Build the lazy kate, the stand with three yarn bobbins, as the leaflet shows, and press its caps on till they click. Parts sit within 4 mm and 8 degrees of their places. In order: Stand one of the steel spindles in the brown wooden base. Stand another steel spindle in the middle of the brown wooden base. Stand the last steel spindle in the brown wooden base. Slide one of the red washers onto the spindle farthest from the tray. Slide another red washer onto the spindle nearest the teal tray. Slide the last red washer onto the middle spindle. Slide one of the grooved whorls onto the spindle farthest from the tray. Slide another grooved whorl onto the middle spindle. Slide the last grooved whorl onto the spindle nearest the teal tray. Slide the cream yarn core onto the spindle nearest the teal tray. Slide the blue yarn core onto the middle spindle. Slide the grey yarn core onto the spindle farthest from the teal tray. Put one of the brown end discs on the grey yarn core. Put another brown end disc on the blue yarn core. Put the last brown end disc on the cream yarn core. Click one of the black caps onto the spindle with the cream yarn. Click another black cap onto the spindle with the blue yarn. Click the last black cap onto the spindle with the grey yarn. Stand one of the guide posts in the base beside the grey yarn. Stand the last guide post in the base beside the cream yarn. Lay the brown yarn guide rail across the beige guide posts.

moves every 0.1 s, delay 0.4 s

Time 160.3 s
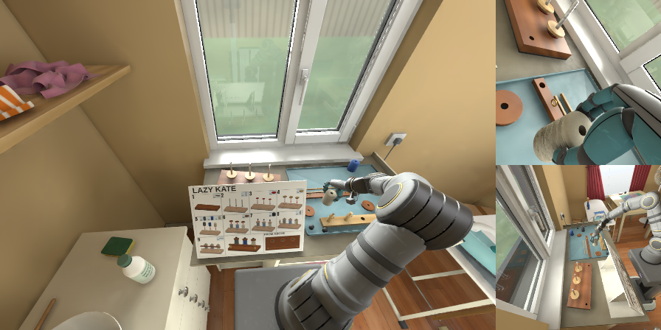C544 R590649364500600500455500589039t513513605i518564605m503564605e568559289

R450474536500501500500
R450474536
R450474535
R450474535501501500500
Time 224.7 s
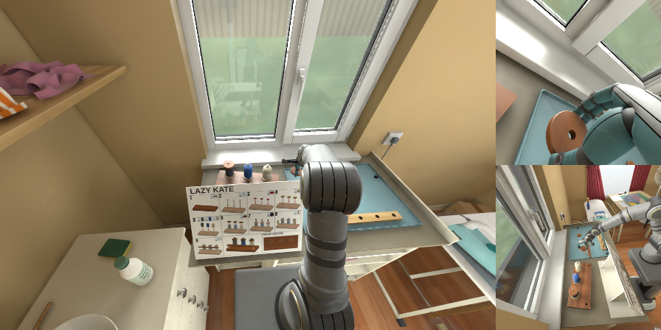C544 R555640392500600500527500596051t514507605i518570605m503570605e535556299

R434484520500489500500
R437484519500489500500
R443486517500490500500
R455494513500492501500
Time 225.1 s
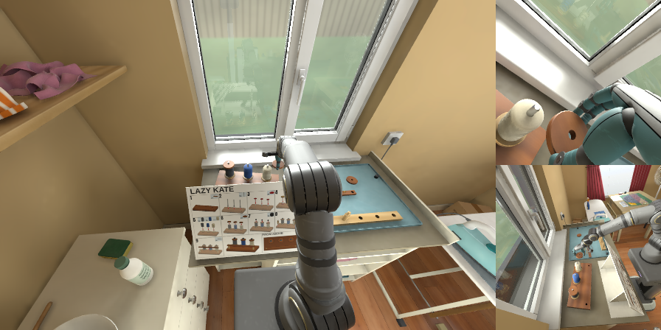C544 R534636393500600500514500599051t514507605i518570605m503570605e528559295

R468502509500494501500
R483506505
hold
hold
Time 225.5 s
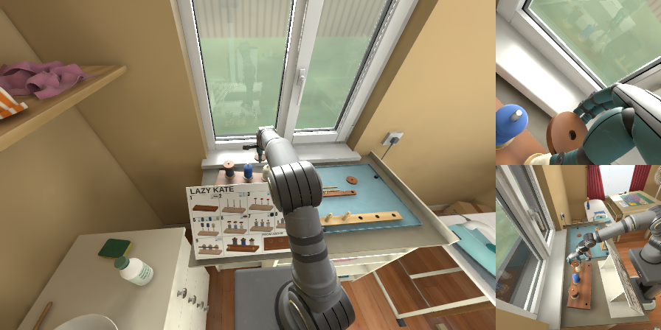C544 R513631400500600499501501600051t513507605i518570605m503570605e523563298

R500500500501500500500
hold
R501499500
hold
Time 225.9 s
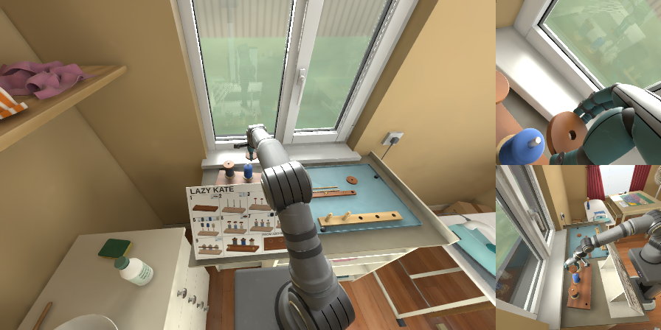C544 R504632402500600499496501600051t513507605i518570605m503570605e520566301

hold
hold
R502499500
hold
